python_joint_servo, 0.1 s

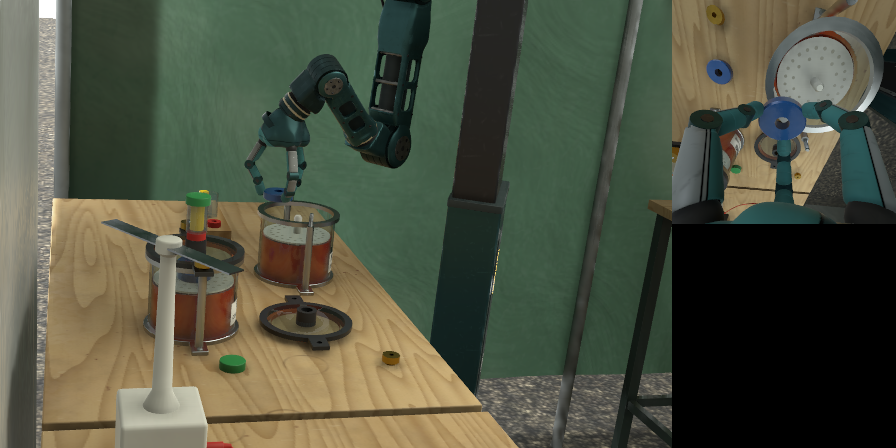R joints -65 -3 136 -34 -105 -140, 252 220 187, 0 0 -100, -99 -12 0, 49, tips 0 -35 152, 27 16 152, -28 16 152. Torso joints 833. Base. Camera -223 1960 660, 19 -94 -28, -97 -23 9
arm.servo_j([-1.128, -0.054, 2.373, -0.600, -1.838, -2.443])
arm.gripper.move(0.049)
arm.move_thumb(0.000, -0.035, 0.152)
arm.move_index(0.027, 0.016, 0.152)
arm.move_middle(-0.028, 0.016, 0.152)
torso.move(0.833)
base.move(0.000, 0.000, 0.000)

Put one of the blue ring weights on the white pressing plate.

arm.servo_j([-1.158, -0.062, 2.389, -0.621, -1.852, -2.431])
arm.gripper.move(0.035)
arm.move_thumb(0.000, -0.010, 0.142)
arm.move_index(-0.005, -0.002, 0.134)
arm.move_middle(0.005, -0.001, 0.134)
base.move(-0.022, 0.000, -0.044)
